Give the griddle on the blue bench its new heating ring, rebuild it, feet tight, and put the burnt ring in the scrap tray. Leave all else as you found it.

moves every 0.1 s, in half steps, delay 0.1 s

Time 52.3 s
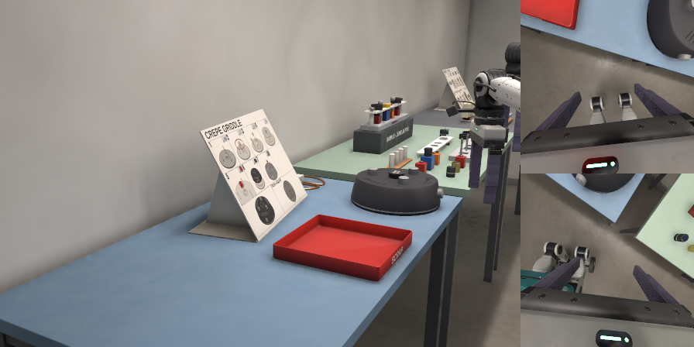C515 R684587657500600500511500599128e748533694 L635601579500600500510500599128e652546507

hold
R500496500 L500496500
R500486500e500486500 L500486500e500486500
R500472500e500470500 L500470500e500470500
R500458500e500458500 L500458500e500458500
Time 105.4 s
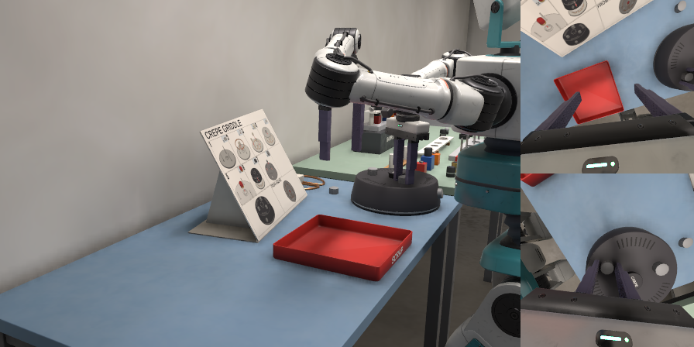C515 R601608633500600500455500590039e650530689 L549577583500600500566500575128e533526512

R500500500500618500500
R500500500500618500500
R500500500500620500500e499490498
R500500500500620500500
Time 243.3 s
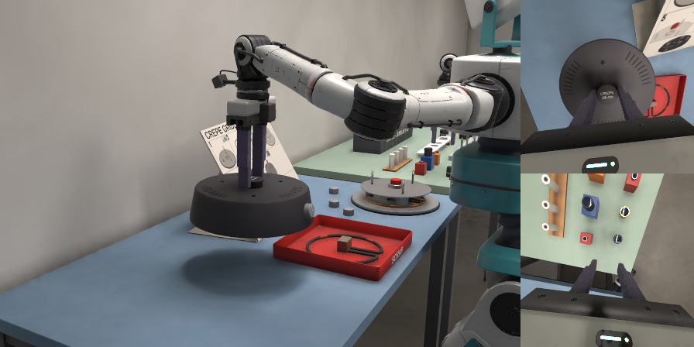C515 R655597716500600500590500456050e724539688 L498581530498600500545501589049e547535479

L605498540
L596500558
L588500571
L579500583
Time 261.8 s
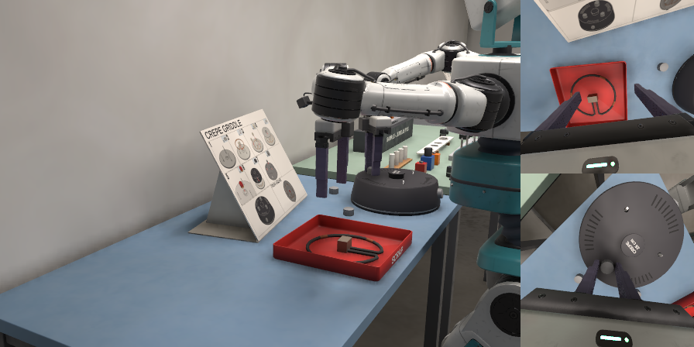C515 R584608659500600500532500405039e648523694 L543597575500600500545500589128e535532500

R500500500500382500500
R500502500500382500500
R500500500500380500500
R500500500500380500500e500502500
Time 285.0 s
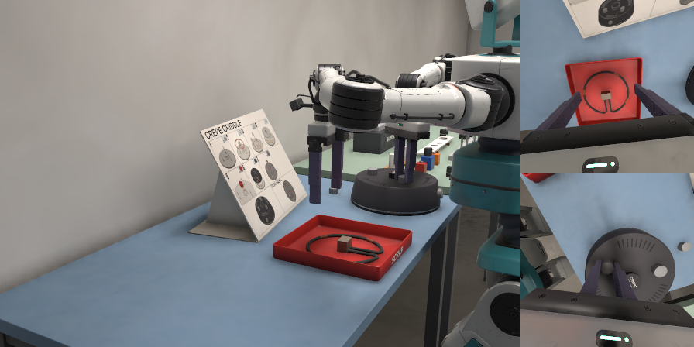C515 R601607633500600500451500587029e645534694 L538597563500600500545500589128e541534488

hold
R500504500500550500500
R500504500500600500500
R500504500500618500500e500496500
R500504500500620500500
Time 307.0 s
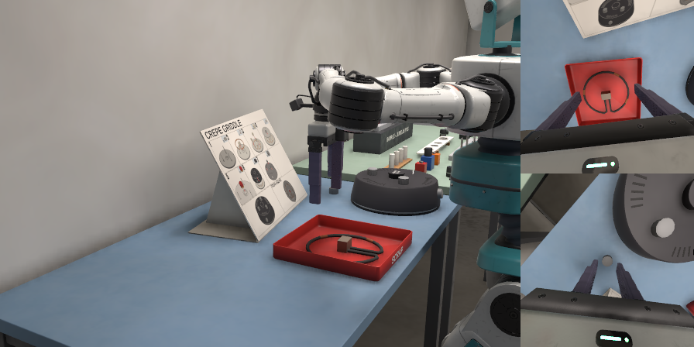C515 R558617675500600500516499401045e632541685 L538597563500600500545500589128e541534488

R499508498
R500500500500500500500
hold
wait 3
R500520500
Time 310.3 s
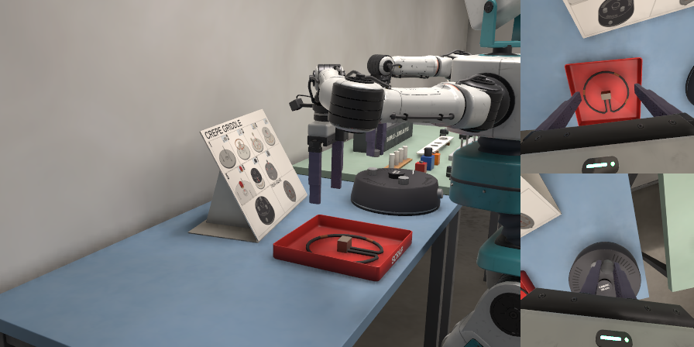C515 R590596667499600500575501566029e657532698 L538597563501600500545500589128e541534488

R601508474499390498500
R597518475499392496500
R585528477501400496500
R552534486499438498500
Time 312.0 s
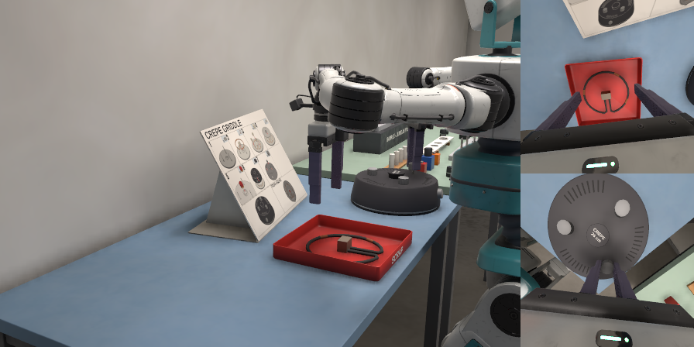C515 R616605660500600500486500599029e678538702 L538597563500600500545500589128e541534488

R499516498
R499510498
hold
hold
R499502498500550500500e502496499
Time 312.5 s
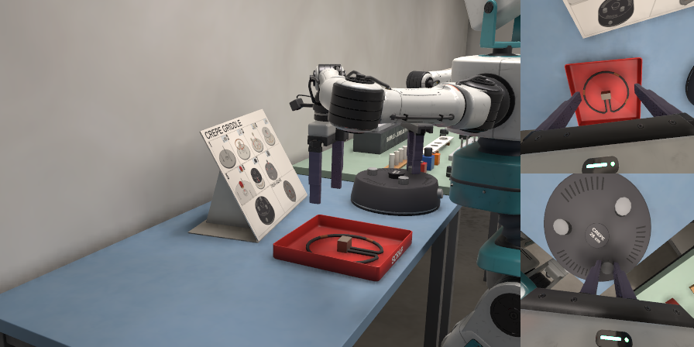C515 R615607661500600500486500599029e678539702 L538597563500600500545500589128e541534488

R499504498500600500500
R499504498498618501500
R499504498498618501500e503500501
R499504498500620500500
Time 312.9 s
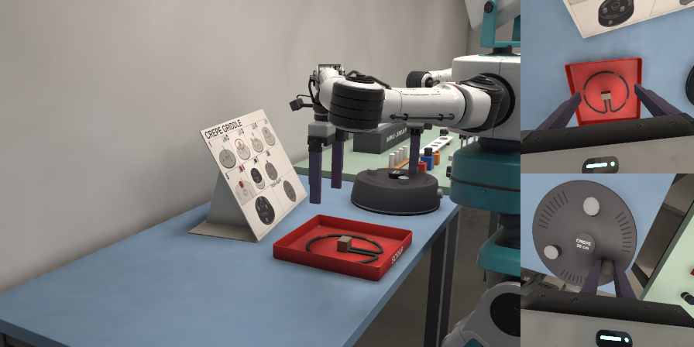C515 R615607661500600500543500590029e678539702 L538597563500600500545500589128e541534488

R499502498500620500500
R499502498500620500500e501500502
R499504498500620500500
R499504498500620500500
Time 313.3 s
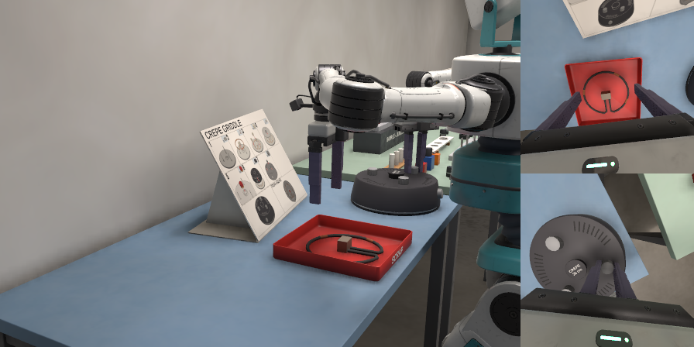C515 R615607661500600500597500523029e678539702 L538597563500600500545500589128e541534488

R499504498500620500500e501500502
R499502498500620500500
R499502498500620500500
R499502498501620502500
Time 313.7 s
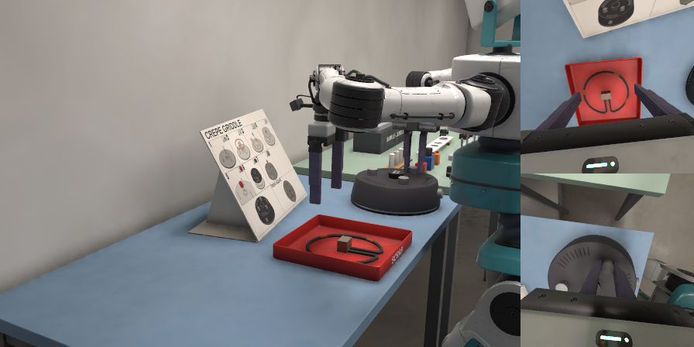C515 R615607660500600500579500438029e678539702 L538597563500600500545500589128e541534488

R499502498500620500500e501498502
R499504498500620500500
R499504498500620500500
R499504498500620500500
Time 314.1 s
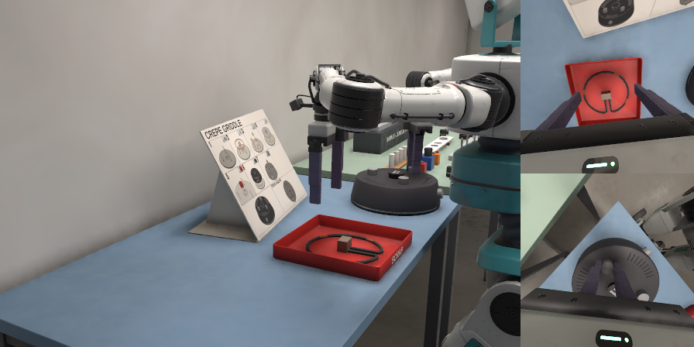C515 R615607661500600500501500400029e678539702 L538597563500600500545500589128e541534488

R499504498500620500500e498498501
R499504498500620500500
R499502498500620500500
R499502498500620500500
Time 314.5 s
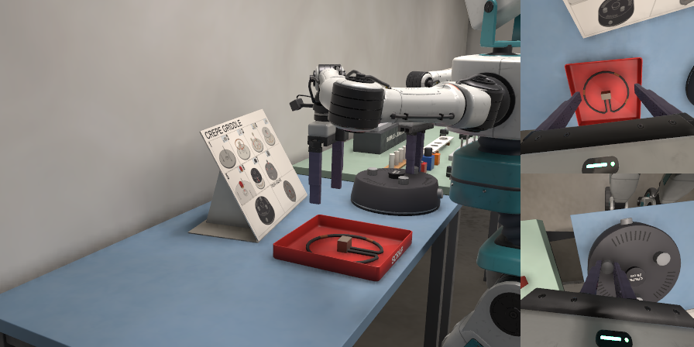C515 R615608661500600500422500437029e678539702 L538597563500600500545500589128e541534488

R499504498500620500500e499498503
R499504498500620500500
R499504498500612500510
R499504498500570500500
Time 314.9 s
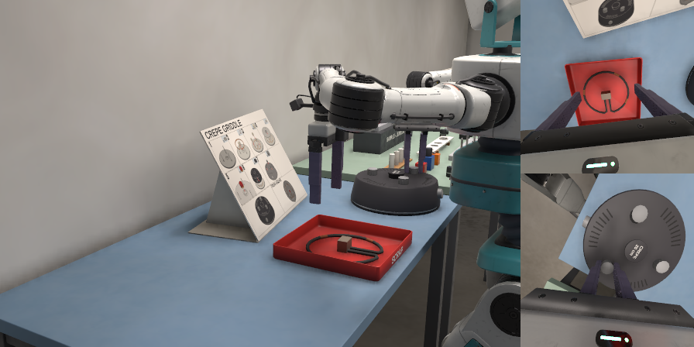C515 R615608661500600500402500522029e678539702 L538597563500600500545500589128e541534488

hold
R500500500500504500500
hold
hold
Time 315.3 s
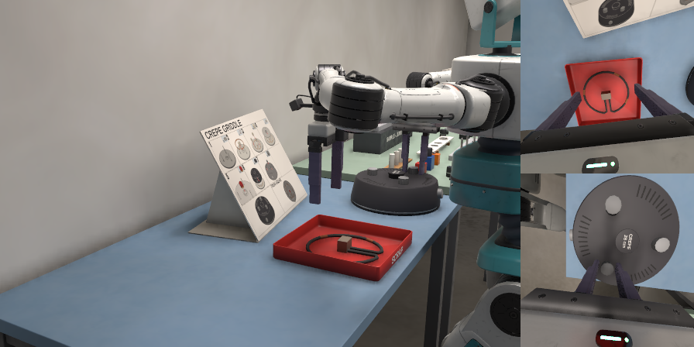C515 R615608660500600500414500551039e678540702 L538597563500600500545500589128e541534488

hold
R500500500500450500500
R500500500500400500500e498496501
R500500500500382500500
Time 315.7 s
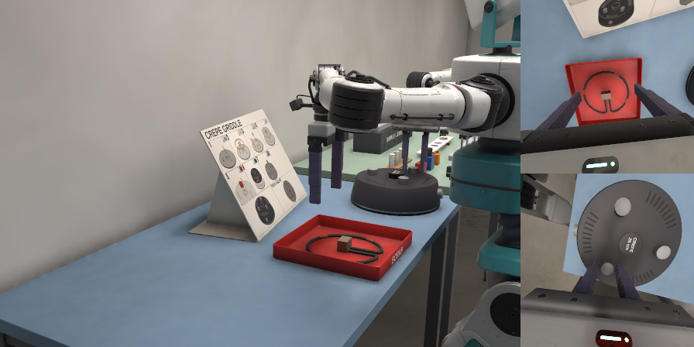C515 R615608660500600500404500528039e678540702 L538597563500600500545500589128e541534488

R500500500500380500500
R500502500500380500500e498500501
R500500500500380500500
R500500500500380500500
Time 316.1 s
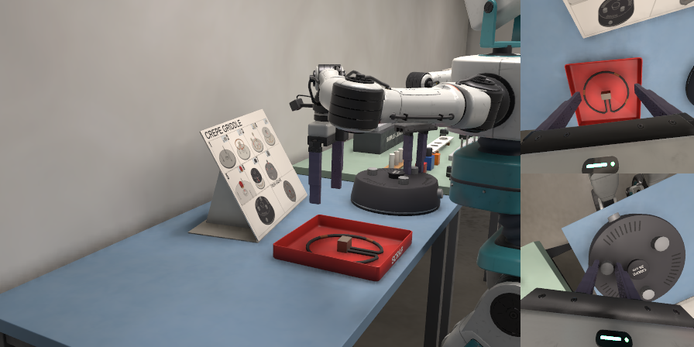C515 R615608660500600500418500442039e678540702 L538597563500600500545500589128e541534488

R500500500500380500500e501496502
R500500500500382500500
R500500500500382500500
R500500500500380500500
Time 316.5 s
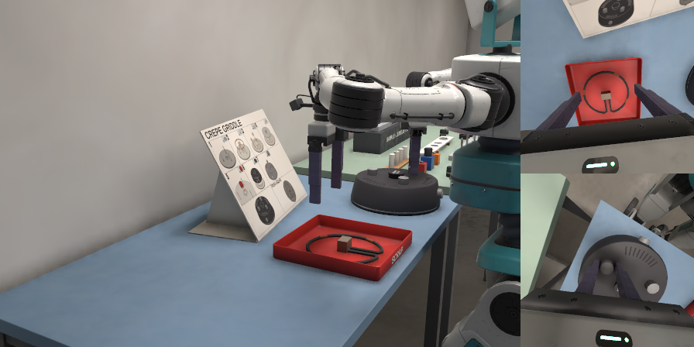C515 R615608660500600500494500400039e678539702 L538597563501600500545500589128e541534488

R500500500500380500500e501496502
R500500500500380500500
R500500500498380501500
R500500500498382501500
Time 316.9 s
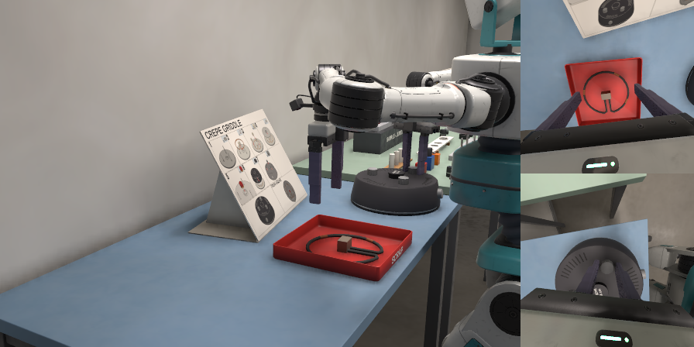C515 R615608660500600500575500434039e678539702 L538597563500600500545500589128e541534488

R500500500500382500500
R500500500502380499500e496496501
R500500500500380500500
R500500500500380500500
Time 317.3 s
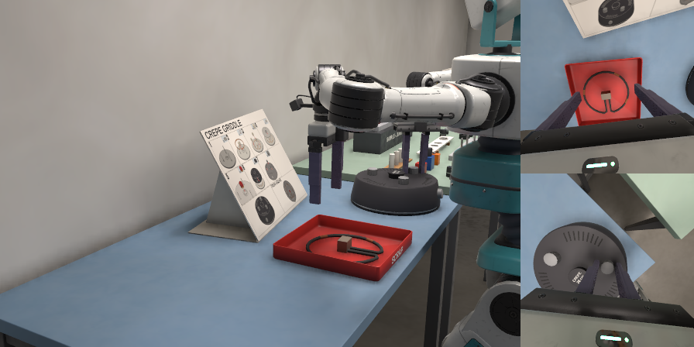C515 R615608660500600500599500517039e678539702 L538597563501600500545500589128e541534488

R500500500500380500500e501498502
R500500500500380500500
R500500500500382500500
R500500500500382500500
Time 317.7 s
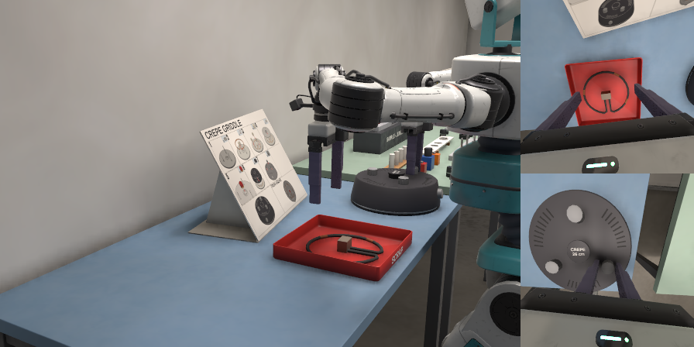C515 R615608660500600500548500588039e678539702 L538597563500600500545500589128e541534488

R500500500502390499461e499496503
R500500500502432499500
R500500500500476500500
hold
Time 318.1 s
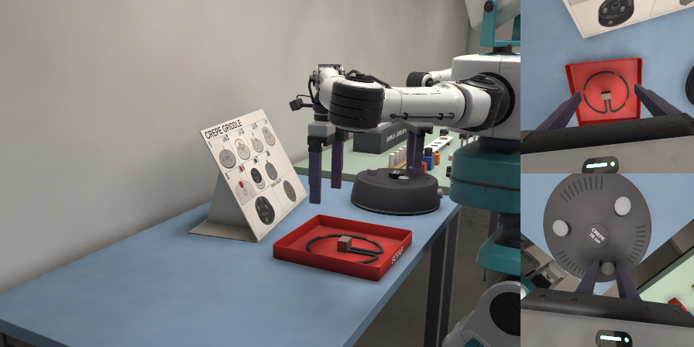C515 R615608660500600500487500599039e678539702 L538597563500600500545500589128e541534488

hold
hold
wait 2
R499500498500550500500
R499500498500600500500
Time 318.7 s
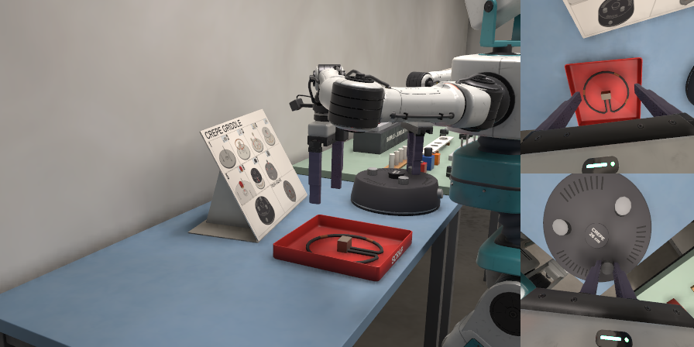C515 R615608660500600500487500599029e678539702 L538597563500600500545500589128e541534488

R499500498500618500500e498498501
R499500498500620500500
R500500500500622500500
R500500500500622500500e498500501
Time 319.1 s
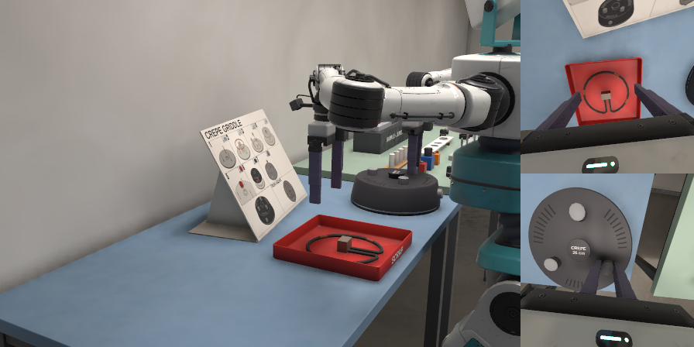C515 R615608660500600500562500578029e678539702 L538597563500600500545500589128e541534488

R499500498500620500500
R499500498500620500500
R499500498500620500500e501500502
R499500498500620500500
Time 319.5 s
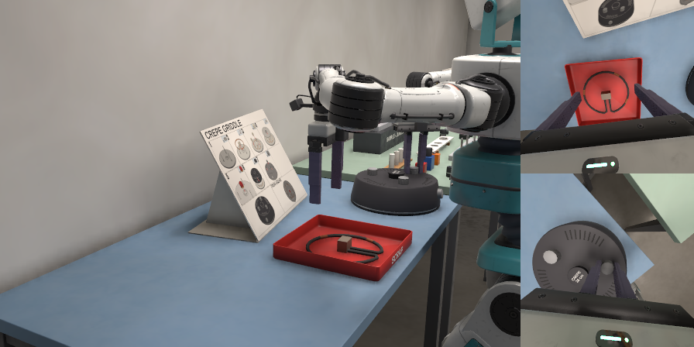C515 R615608660500600500600500499029e678540702 L538597563500600500545500589128e541534488

R500500500500618500500
R500500500500618500500e501498502
R500500500500620500500
R499500498500620500500
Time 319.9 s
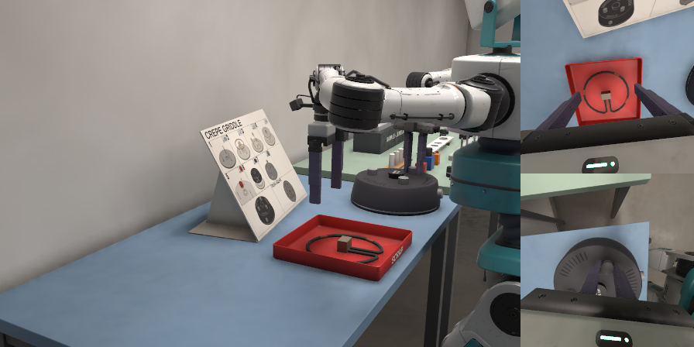C515 R615608660500600500562500422029e678539702 L538597563500600500545500589128e541534488

R499500498500620500500e501500502
R499500498500620500500
R499500498500620500500
R500500500500620500500e501498502
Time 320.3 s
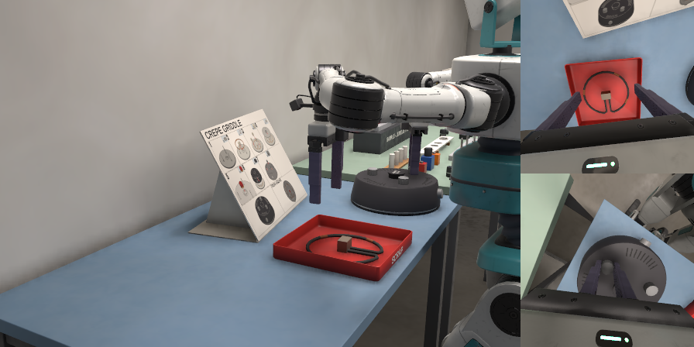C515 R615608660500600500477500403029e678540702 L538597563500600500545500589128e541534488

R499500498500620500500
R499500498500620500500
R499500498500618500500
R499500498500618500500e499496503
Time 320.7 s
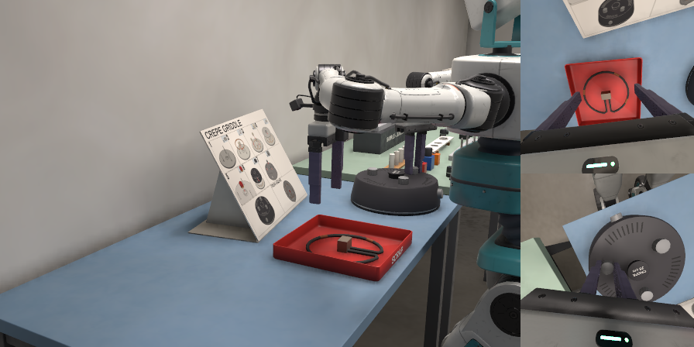C515 R615608660500600500409500458029e678540702 L538597563500600500545500589128e541534488

R499500498500620500500
R499500498500612500510
R499500498500570500509
hold
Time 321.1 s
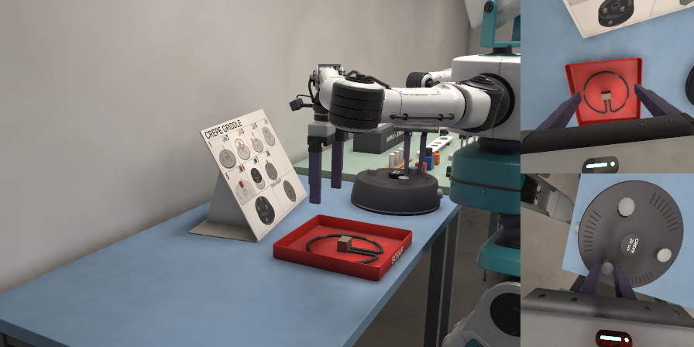C515 R615608660500600500409500542029e678540702 L538597563500600500545500589128e541534488

R500500500500504500500
hold
hold
hold
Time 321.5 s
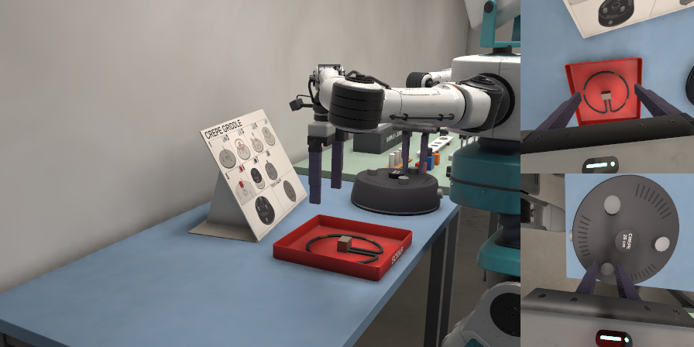C515 R615608660500600500415500552038e678540702 L538597563500600500545500589128e541534488

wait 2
R500500500500450500500
R500500500500400500500e498496501
R500500500500382500500
R500500500500380500500
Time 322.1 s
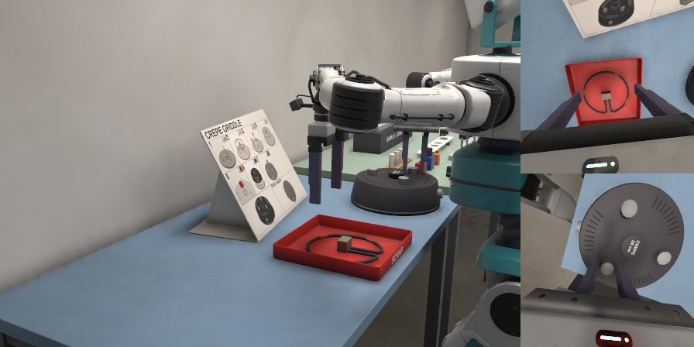C515 R615608660500600500402500518038e678540702 L538597563500600500545500589128e541534488

R500500500500380500500
R500500500500380500500e501496502
R500500500500380500500
R500500500500380500500
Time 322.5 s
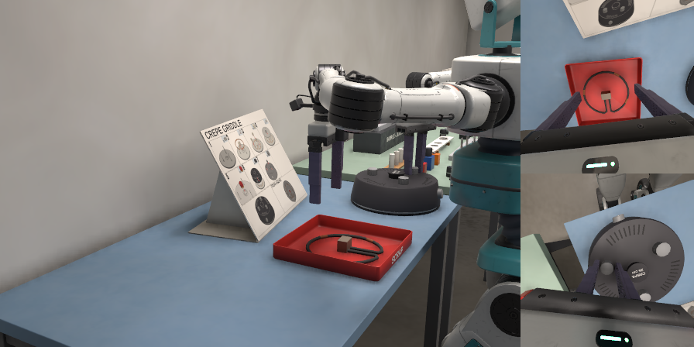C515 R615608660500600500425500434038e678540702 L538597563500600500545500589128e541534488

R500500500500382500500
R500500500500382500500e501494502
R500500500500380500500
R500500500498380501500
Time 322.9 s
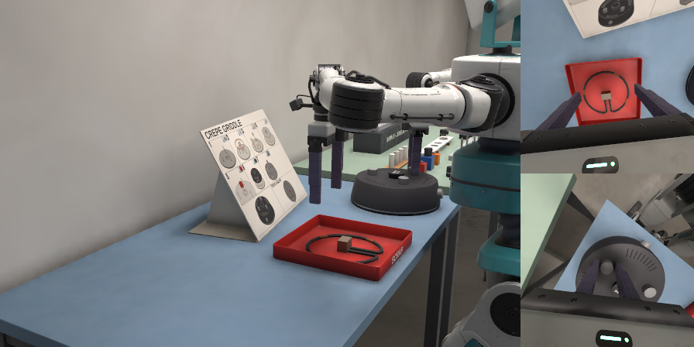C515 R615608660500600500504500400038e678539702 L538597563500600500545500589128e541534488

R500500500498380501500
R500500500500380500500
R500500500500380500500e498496501
R500500500500382500500
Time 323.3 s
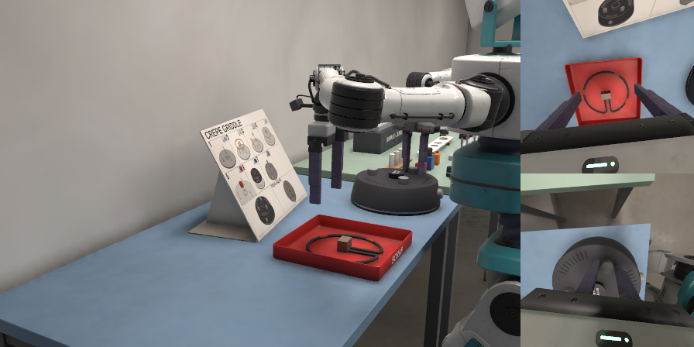C515 R615608660500600500581500441038e678540702 L538597563501600500545500589128e541534488

R501500502500382500500
R500500500500380500500
R500500500500380500500e501496502
R500500500500390500462
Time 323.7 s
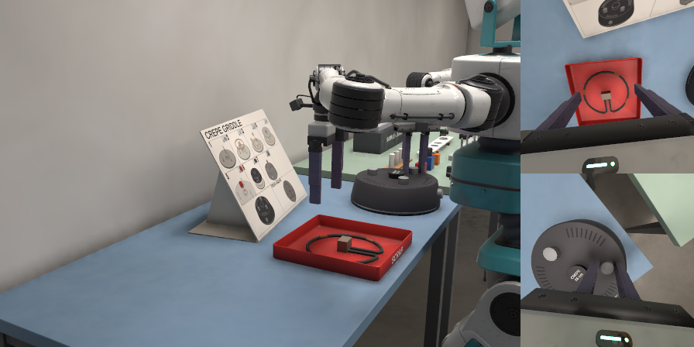C515 R615608660500600500596500527038e678540702 L538597563500600500545500589128e541534488

R500500500500432500500
hold
hold
R500500500500508500500
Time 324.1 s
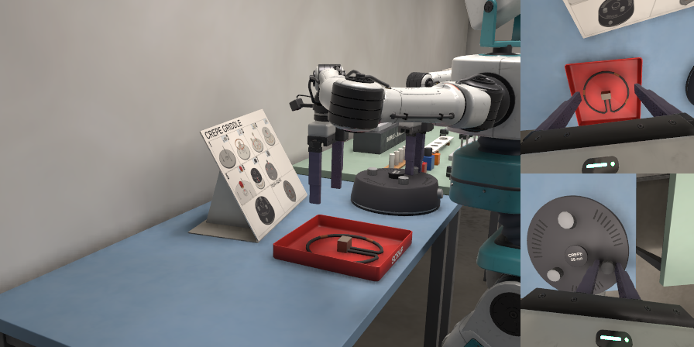C515 R615608660500600500570500572032e678539702 L538597563500600500545500589128e541534488

R500500500500550500500
R500500500500596500500
R500500500500616500500e498496501
R500500500500618500500
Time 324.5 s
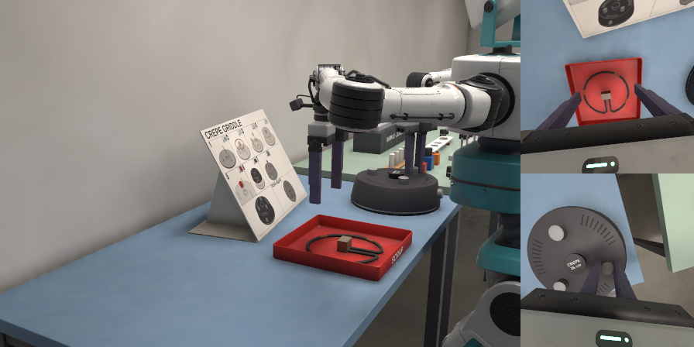C515 R615608660500600500591500542029e678540702 L538597563500600500545500589128e541534488

R500500500500620500500
R500500500500620500500
R500500500500620500500e498496501
R500500500500620500500
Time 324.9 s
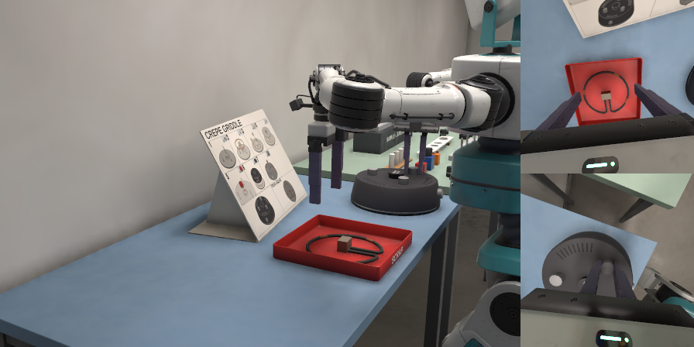C515 R615608660500600500589500455029e678540702 L538597563500600500545500589128e541534488

R500500500500620500500
R500500500500618500500
R502500499500618500500e498498501
R502500499500620500500
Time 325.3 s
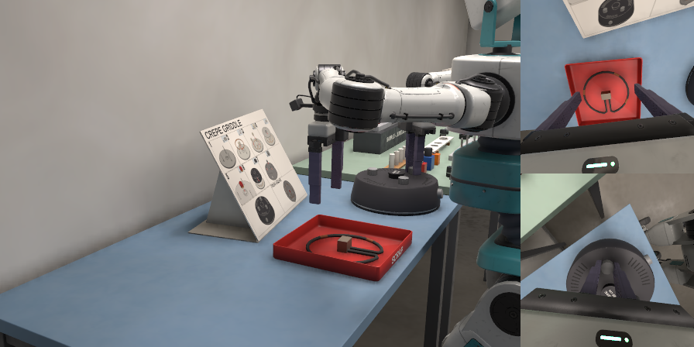C515 R615608660500600500521500402029e678540702 L538597563500600500545500589128e541534488

R502500499500620500500
R501500497500620500500e499498503
R501500497500620500500
R501500497500620500500
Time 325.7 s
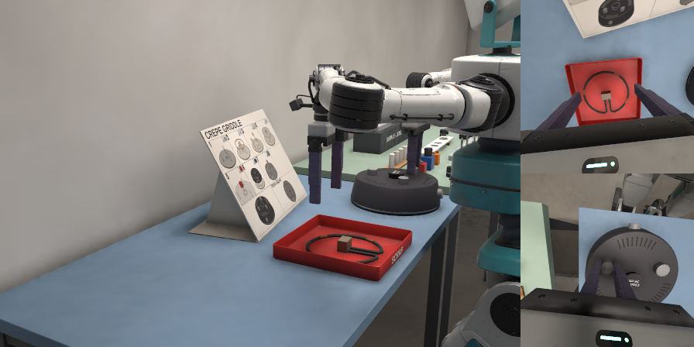C515 R615608661500600500436500423029e678540702 L538597563500600500545500589128e541534488

R501500497500618500500
R499500498500618500500e499496503
R499500498500620500500
R499500498500612500510
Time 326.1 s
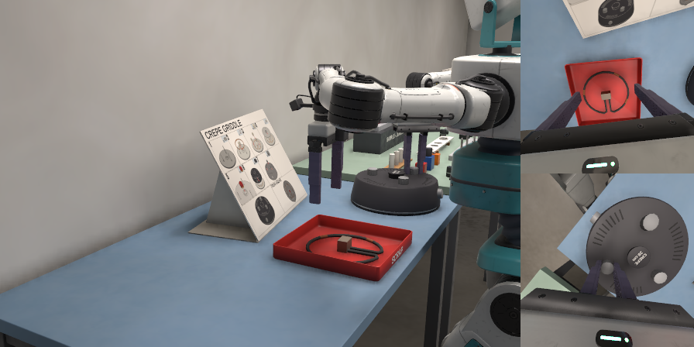C515 R615608661500600500400500501029e678540702 L538597563500600500545500589128e541534488

R499500498500570500500
hold
R499500498500504500500
hold
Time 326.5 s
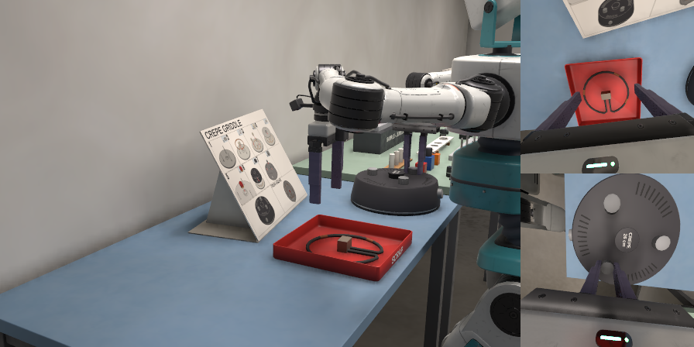C515 R616608661500600500415500553029e678540702 L538597563500600500545500589128e541534488

hold
hold
hold
R500500500500450500500
R500500500500400500500e501496502
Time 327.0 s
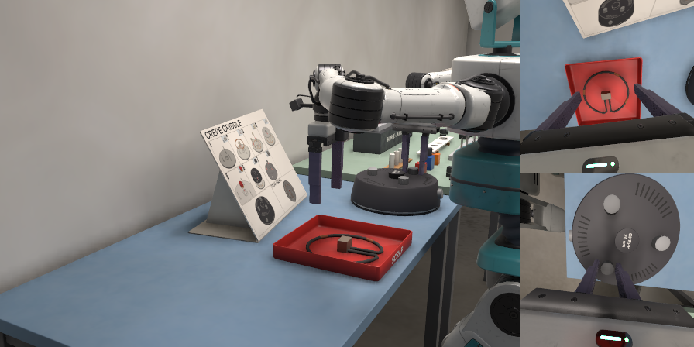C515 R615608660500600500413500549039e678540702 L538597563500600500545500589128e541534488

R500500500500382500500
R500498500500380500500
R500500500498380501500
R500500500498380501500e505496502
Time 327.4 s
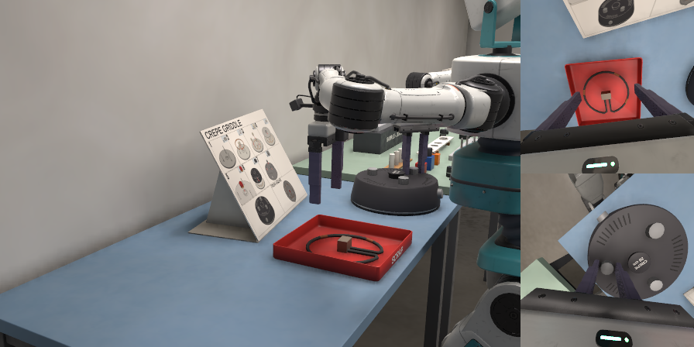C515 R615608660500600500407500464039e678540702 L538597563500600500545500589128e541534488

R500500500500380500500
R500500500501380502500
R500500500500382500500
R500500500500382500500e501496502
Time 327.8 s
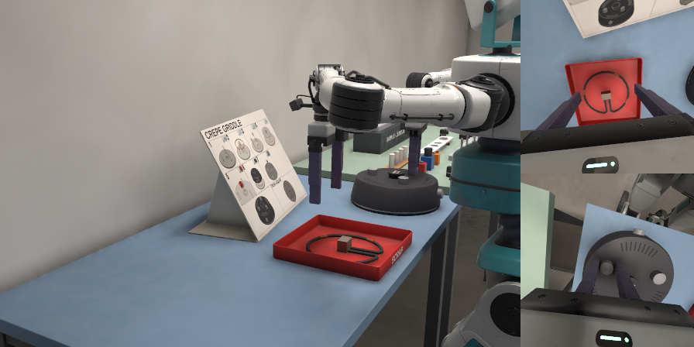C515 R616608660500600500470500404039e678540702 L538597563500600500545500589128e541534488

R500500500500380500500
R500500500500380500500
R500500500500380500500
R500500500500380500500e501498502
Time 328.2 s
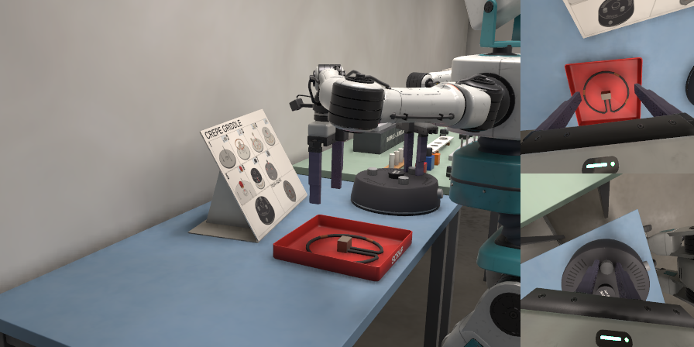C515 R615608660500600500556500417039e678540702 L538597563500600500545500589128e541534488

R500500500500382500500
R500500500500382500500
R500500500499380498500e501498502
R500500500499380498500
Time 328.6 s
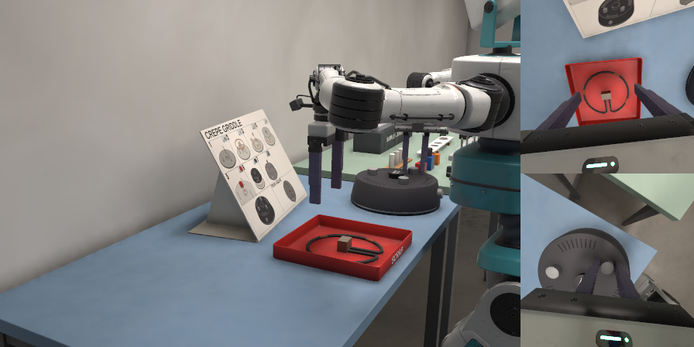C515 R616608660500600500600500492039e678540702 L538597563500600500545500589128e541534488

R498500501500380500500
R500500500500380500500e501498502
R500500500500382500500
R500500500500390500461
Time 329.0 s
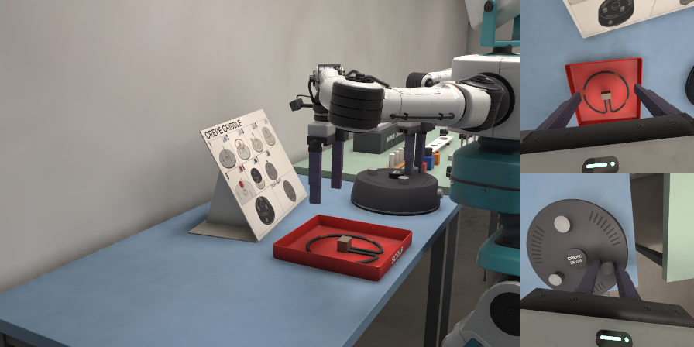C515 R615608660500600500568500573039e678539702 L538597563501600500545500589128e541534488

R500500500500432500500
hold
hold
R500500500500508500500
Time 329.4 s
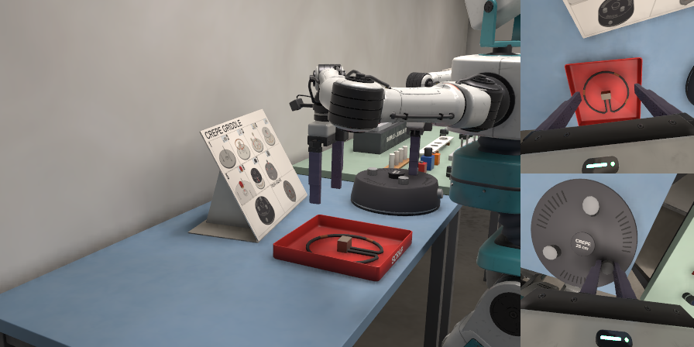C515 R615608660500600500533500594029e678540702 L538597563500600500545500589128e541534488

R500500500500550500500
R500500500500594500500e498496501
R500500500500616500500
R500500500500620500500
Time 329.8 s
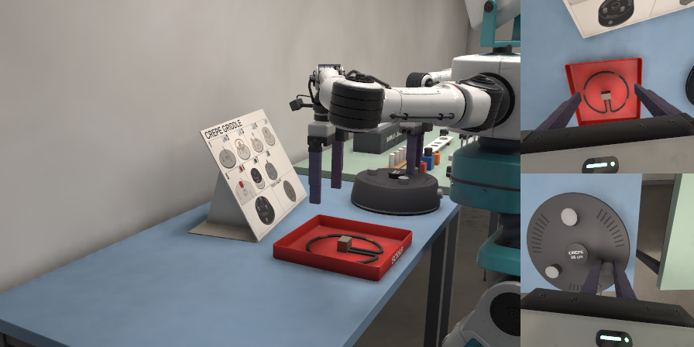C515 R615608660500600500572500569029e678539702 L538597563500600500545500589128e541534488

R500500500500620500500e501500502
R500500500500620500500
R500500500500620500500
R500500500500618500500e501498502
